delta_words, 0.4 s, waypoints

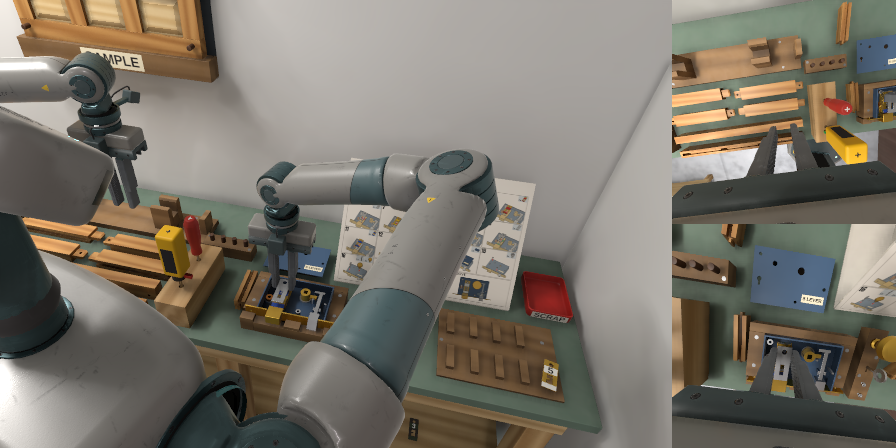R -78 731 679, 0 100 -1, 98 0 -21, 26. L -411 574 751, 0 100 -1, 98 0 -21, 24. Base. Camera 805, 3 64 77, 100 -5 0

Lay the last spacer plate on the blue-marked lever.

R down 12 tipnear 1 close 4 L right 0 B500500500
